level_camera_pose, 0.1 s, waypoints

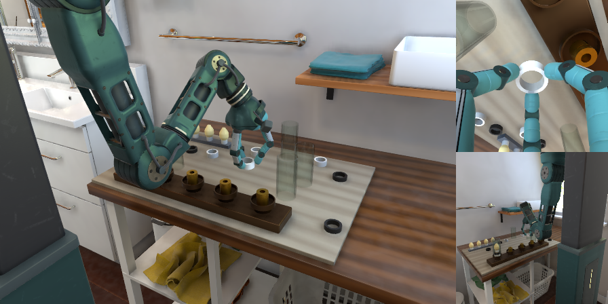R 31 407 783, 0 100 1, -100 0 5, 33, tips 0 -25 152, 21 12 152, -22 12 152. Base. Camera 528, -2 44 90, 100 4 0
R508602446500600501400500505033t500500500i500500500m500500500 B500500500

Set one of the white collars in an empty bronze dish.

R513599428500600500401500513019t500507497i490493496m510494496 B500500501
